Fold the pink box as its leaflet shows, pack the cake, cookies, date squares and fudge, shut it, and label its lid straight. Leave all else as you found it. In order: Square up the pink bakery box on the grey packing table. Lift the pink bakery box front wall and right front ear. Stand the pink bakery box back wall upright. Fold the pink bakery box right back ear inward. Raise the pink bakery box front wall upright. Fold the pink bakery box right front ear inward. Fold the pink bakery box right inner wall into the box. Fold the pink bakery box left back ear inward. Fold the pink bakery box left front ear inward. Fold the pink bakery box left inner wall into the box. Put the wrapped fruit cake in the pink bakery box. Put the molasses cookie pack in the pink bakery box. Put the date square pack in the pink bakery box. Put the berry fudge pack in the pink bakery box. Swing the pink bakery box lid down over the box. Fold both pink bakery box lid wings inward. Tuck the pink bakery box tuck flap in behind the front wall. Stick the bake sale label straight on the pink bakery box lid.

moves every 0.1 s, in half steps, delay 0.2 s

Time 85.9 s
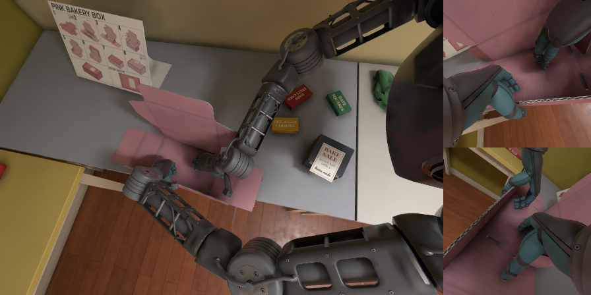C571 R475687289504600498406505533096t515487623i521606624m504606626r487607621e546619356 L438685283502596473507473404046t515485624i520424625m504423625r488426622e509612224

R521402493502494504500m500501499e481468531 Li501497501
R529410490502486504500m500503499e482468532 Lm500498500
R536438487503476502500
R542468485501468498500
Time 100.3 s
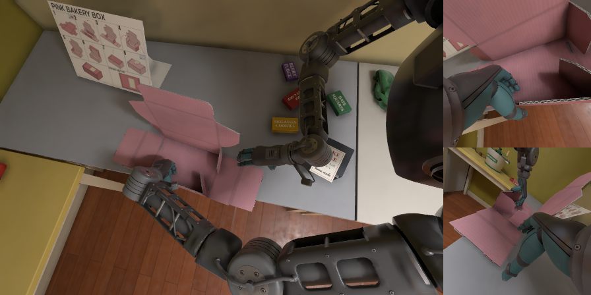C571 R515679293479598503403479513096t515487623i521605624m504607625r487607622e569642377 L438685282502596474508473404049t515486624i521424625m504422625r488426622e509612224

L506520489504500495500
L507520491501502496500
hold
hold
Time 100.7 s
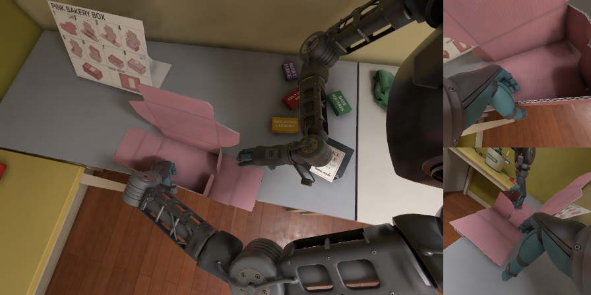C571 R515679292479598503403479513096t515487623i521605624m504607625r487607622e569642377 L438685282503598479508479403049t515486624i521424625m504421624r488426622e510613224

hold
hold
hold
hold
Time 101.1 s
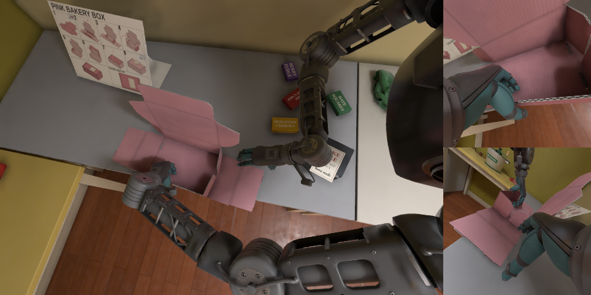C571 R515679292479598503403479513096t515487623i521605624m504607625r487607622e569642377 L438685282504598480507480402049t515486624i521424625m504421624r488426622e510613224

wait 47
Rt505503501i500503499
Rt531522502i502512495m500507499r500503499
Rt556553490i504527484m500525494r499512495
Rt555580470i505532477m500536487r498521490
Rt520590454i504525480m501535481r496526485
Rt486571459i502514487m501518487r496526481
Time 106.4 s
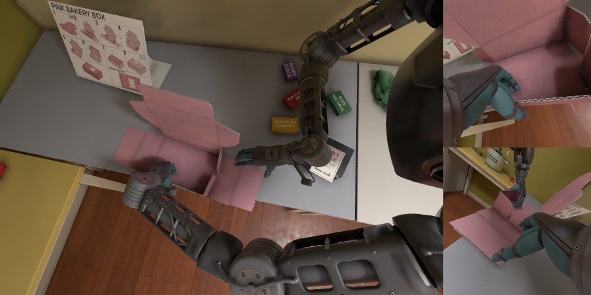C571 R515679292479598503403479513089t559518622i523622616m504622622r487614619e569642377 L438685282504598480507480402049t515486624i521424625m504421624r488426622e510613224

Rm500510491
Rt486514492i501504495m500506494r499509491
Rt493504499
R516506482501492496500
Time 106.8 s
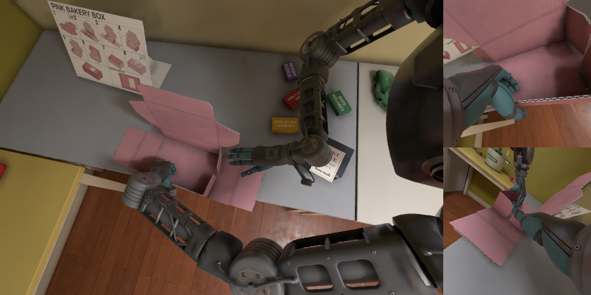C571 R515679292479598503403479513028t559602575i526638603m504651604r483644599e569642377 L438685282504598480507480402049t515486624i521424625m504421624r488426622e510613224

R541518448500478490500i500504494
R559526422501470486500t499501499e499504463
R564528416503466487500e496504456
R561526416503466487500t501500499e502506456
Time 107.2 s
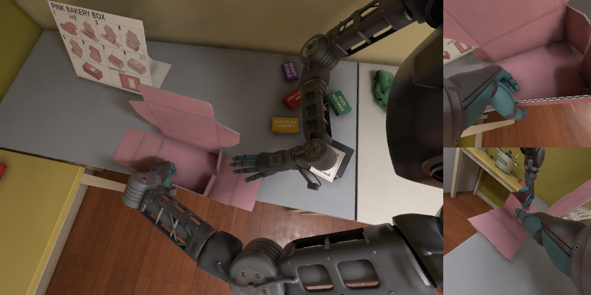C571 R521681285484599501401484502028t556603575i526640601m504653602r482645598e569642375 L438685282504598480507480402049t515486624i521424625m504421624r488426622e510613224

R563528417501466486500e528522448
R560528418501468486500t499500500e555534444
R558534423501470486500t499500500e569538442
R540542443500476490500e569532455
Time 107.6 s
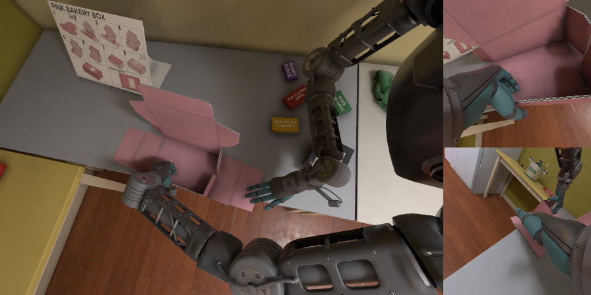C571 R536688264495600500404496474028t556603574i526641601m504653602r483645598e574647361 L438685282504598480507480402049t515486624i521424625m504421624r488426622e510613224

R520556472e549520477
R501560496
R489554504
R478538505
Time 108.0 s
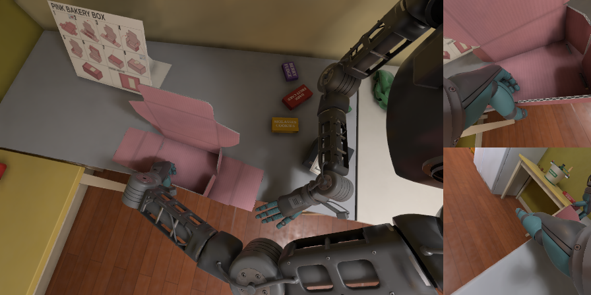C571 R541698256500600501407500464028t555604574i526641601m504653602r483645598e584651355 L438685282504598480507480402049t515486624i521424625m504421624r488426622e510613224

R467516507
R468502505
hold
R500484500
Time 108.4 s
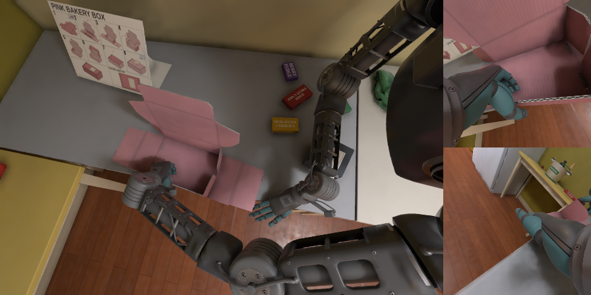C571 R535704258500600500407500464028t555604574i526641601m504653602r483645598e584651355 L438685282504598480507480402049t515486624i521424625m504421624r488426622e510613224

R502456501498500503500
R498436503497500508500e486496514
R495432509496500512500e485494522
R490436515495502516500
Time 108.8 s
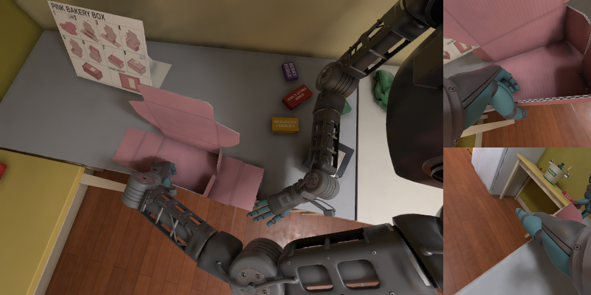C571 R533698258498600499407498464028t555604574i526641601m504653602r483644598e582650355 L438685282504598480507480402049t515486624i521424625m504421624r488426622e510613224

R484440523495506516500r499501499
R478446528494512513500
R472452532494520513500e490498515
R470458532496526515500e484494510
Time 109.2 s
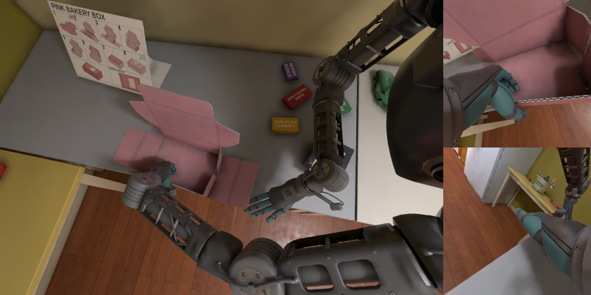C571 R530684262487599495407486467028t555604574i526641601m504653602r483644598e580650360 L438685282504598480507480402049t515486624i521424625m504421624r488426622e510613224

R467462535499530514500e488494503
R464468533499532514500
R459472529499532514500
R453478527499532514500r498502498
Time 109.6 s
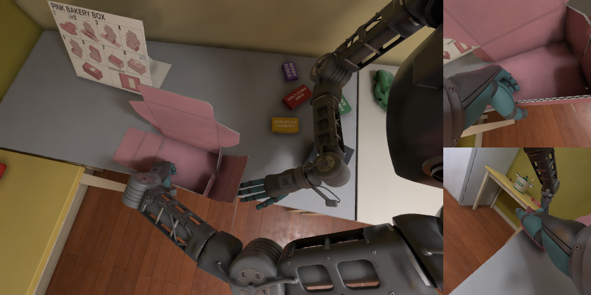C571 R521674270474596497404474489028t555604574i526641600m504653602r483644598e578649362 L438685282504598480507480402049t515486624i521423625m504421624r488426622e510613224

R450484524500532513500
R447490522500530513500r500499500e483488474
R444496519502530514500r501499501e463478476
R455500515503524510500r501499501e461476482
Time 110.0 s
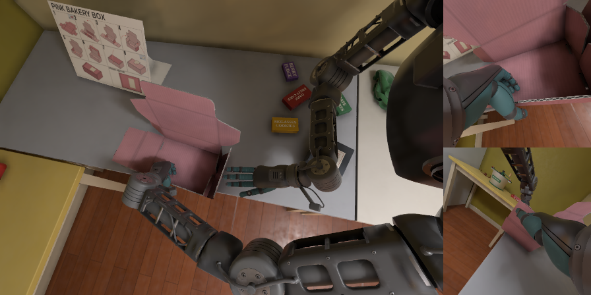C571 R511670275466594503407465510028t555604574i526641600m505653603r481646596e577648358 L438685282504598480507480402049t515486624i521423625m504421624r488426622e510613224

R479500507502512504500m498501499
hold
Rm498501499
Rm499501499
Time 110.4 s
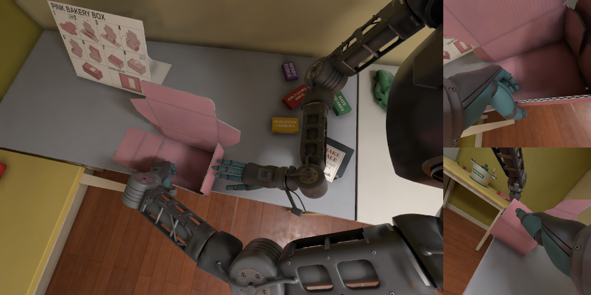C571 R502670278461591510411459522028t555604574i526641600m505653602r482645597e571644355 L438685282504598480507480402049t515486624i521424625m504421624r488426622e510613224

Rt503498501i500502498m500499500
Rt519481511i499493507m501495505r501498502
Rt522453530i497480517m500481515r502489510
Rt501424544i496469522m500463521r504479517
Rt457409541i496477515m500467516r504473518
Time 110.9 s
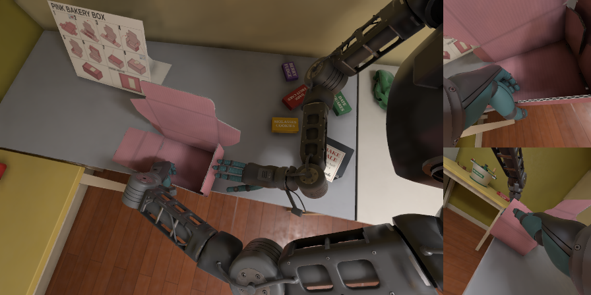C571 R502669278461591510411459522034t566595580i526638603m504651604r483644599e571644355 L438685282504598480507480402049t515486624i521424625m504421624r488426622e510613224

Rt444426523i498482509m500477508r503480512
Rt456457506m500486503r501487506
Rt481480497r501487505
Rt491492498r501486504
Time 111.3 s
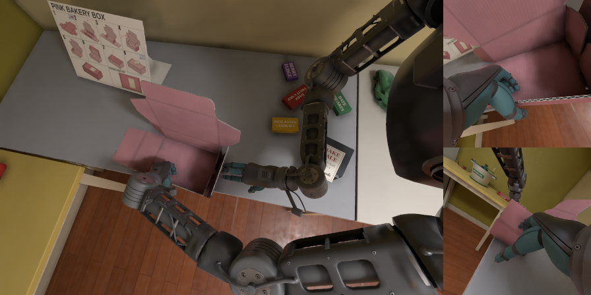C571 R503670278461591510411459522096t531500626i521609623m504614624r487616618e571644355 L438685282504598480507480402049t515486624i521424625m504421624r488426622e510613224

Rt493496498r501489503
Rt495499499m500499500r500499500
R496492499500504503500t497514501i500489501m500488500r500492499
R484478498503508510500m500488500r500491499
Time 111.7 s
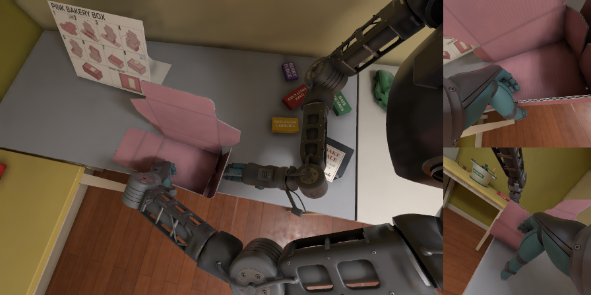C571 R503670278461591510411459522096t517487623i521606624m504606625r488601623e571644355 L438685282504598480507480402049t515486624i521424625m504421624r488426622e510613224

R475466496503512515500t500511502i500493501m500495500r500496499
R472462496505512517500t500507501i500498501r500499500e474478475
R470470499504510514500t500517499i499490501m500498500r500499500e468474485
R463486509504504511500t501531498i499481501m500492500e470476499
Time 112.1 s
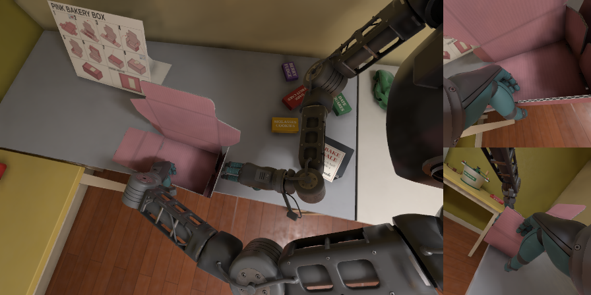C571 R498664277454588514416452527079t515502626i521596626m504595625r488595622e569643351 L438685282504598480507480402049t515486624i521424625m504421624r488426622e510613224

R459500516504502508500t502531497i499481500m500491500e474480510
R458504518502500507500t500485499i500506499m500499500e480484509
R458506515502500507500t499474500m500503500e487490507
R459508516504500508500m500505500e488492506
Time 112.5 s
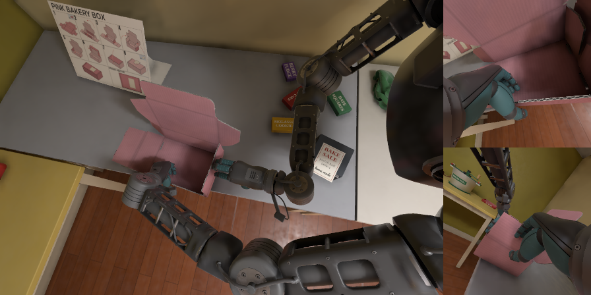C571 R488661280447583519422444528040t516528624i520579627m504588625r488593622e562637351 L438685282504598480507480402049t515486624i521424625m504421624r488426622e510613224

R463510514503500510500
R467514512503500510500i501504499m500501500
R474520510504500508500i501504499m500501500
R477522510502498507500i501504499
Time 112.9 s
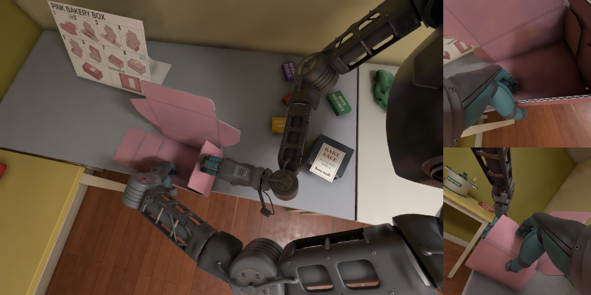C571 R479663283442579521426438527074t515502624i521590626m504591625r488593622e560635351 L438685282504598480507480402049t515486624i521424625m504421624r488426622e510613224

R477524510i500501500m500502500
R477526510m500503500
R483520505i499499500
R493510502
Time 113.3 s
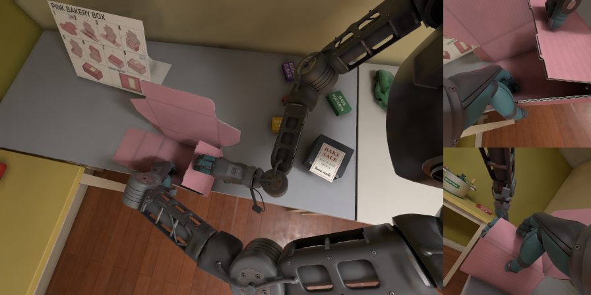C571 R473667285439576521428435525076t515501624i521593625m504592625r488593622e560635351 L438685282504598480507480402049t515486624i521424625m504421624r488426622e510613224

R502504501i500499500
hold
hold
R499506502496500486500t500512500i500487500m500488500r500488500
R496510502491500475500e493494502
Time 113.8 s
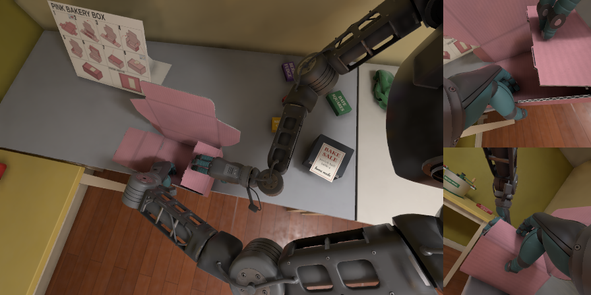C571 R472668285439576521428435525076t515501624i521592625m504594625r488593622e560635350 L438685282504598480507480402049t515486624i521424625m504421624r488426622e510613224

R495512503490500471500t500511500i500488500m500488500r500489500e486486504
R495512503491500470500t500496500i500495500e479480507
R495512503491500470500t500495500i500496500m500495500r500496500e477478507
R499514502491500470500m500495500e477478507
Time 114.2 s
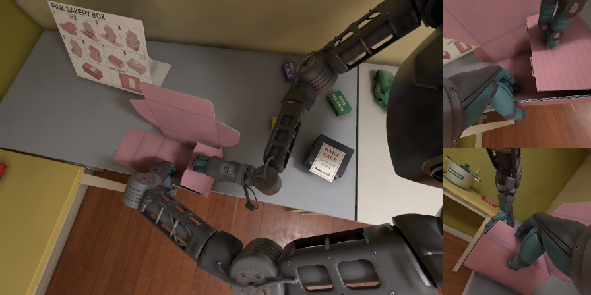C571 R472670286450585517420448528059t515509624i521581625m504584625r488582622e558633351 L438685282504598480507480402049t515486624i521424625m504421624r488426622e510613224

R500516503489500469500m500495500e478476505
R502516501488500470500t500506500i500497500m500499500e479476504
R502518501490500471500t501515499i500493499m500497499r499497500e480476502
R503520500491500470500t501508500i500497500m499500500e480476499
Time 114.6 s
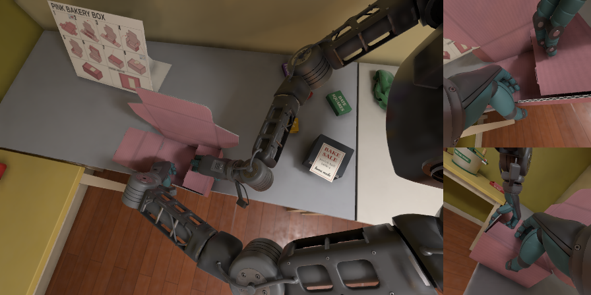C571 R471673286471595510410469531060t515504625i521578625m504581625r488578622e553628353 L438685282504598480507480402049t515486624i521423625m504421624r488426622e510613224

R504522501491500470500t500507500i500494500m500497500r500494500e481476498
R506522499491500473500t500504500i500493500m500495500r500493500e484478498
R506514499494500482500t500505500e491486498
Rt500501500i500505500m500500501r500505500
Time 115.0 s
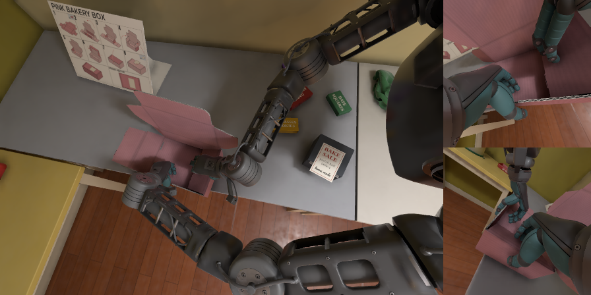C571 R472677285492600503406491533047t515514624i521575625m504579625r487575622e549623353 L438685282504598480507480402049t515486624i521424625m504421624r488426622e510613224

R504504501i500508500m500502500
Ri500508500
Ri500505500m500501500
Ri500501500
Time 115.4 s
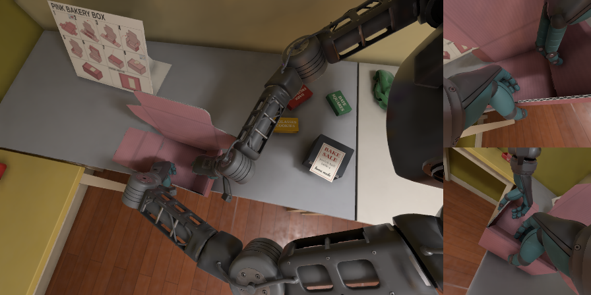C571 R473678285500600500406500533043t515518624i521576625m504576625r487575622e548621353 L438685282504598480507480402049t515486624i521424625m504421624r488426622e510613224

Rt500506500i500496500m500501500r500495500
R507508498
R510512497i500495500r500495500e496496502
R512514497t500505499i500497500m500498500r500498499e493492505
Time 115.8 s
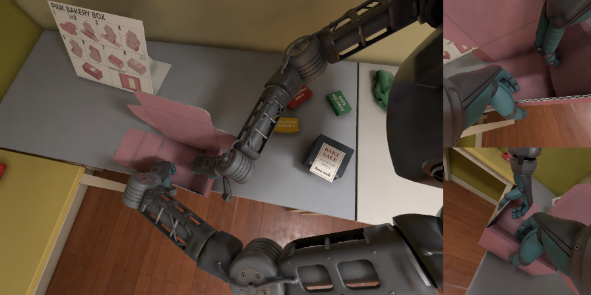C571 R473678285499600500406499533045t515518624i521579625m504578625r487576622e548621353 L438685282504598480507480402049t515486624i521424625m504421624r488426622e510613224

R511514499t500505499i500497500e495494503
R510510497t500506499i500496500m500496500
R508506499
R510502497i500496500m500497500
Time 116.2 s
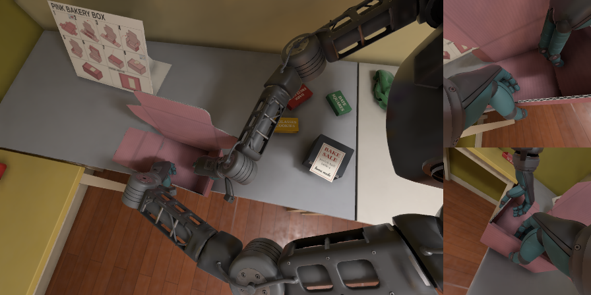C571 R474680285499600500406499533037t515524624i521576625m504577625r487573621e547620353 L438685282504598480507480402049t515486624i521424625m504421624r488426622e510613224

R510502497t500503500i500495500m500497500
R510502497t500503499
R510502497t500503499i499495499m500497499
R510500497t500503500i499494499m500496500
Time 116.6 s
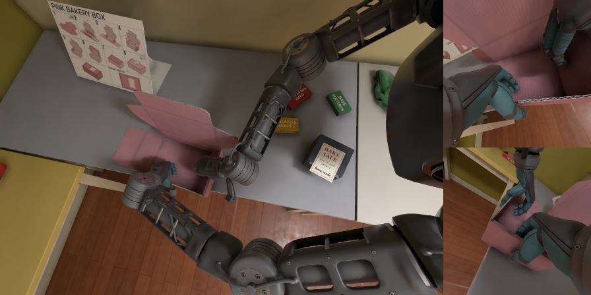C571 R475681284499600500406499533031t516528624i521574626m504574625r487573621e547620353 L438685282504598480507480402049t515486624i521424625m504421624r488426622e510613224

R510500497502500501500t500502500
R510500497504500514500m500497500
R511500496507500526500t500502500i500495499m500496499
R514500496511500531500t500503499i500494499e512518497
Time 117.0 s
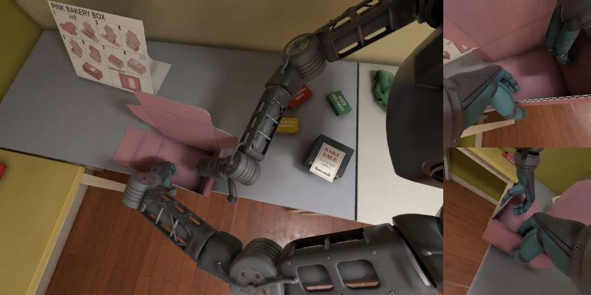C571 R476681284499600501406499533026t516531623i521572626m504573626r487572621e547621354 L438685282504598480507480402049t515486624i521424625m504421624r488426622e510613224

R512498494510500529500t500504499i500494499m500496499e515520494
Rt500505499i500493499m500496499
Rt500505499i500493499m500496499
R503502500t500506499i500492499m500496499r500499500 L503502500500500500500
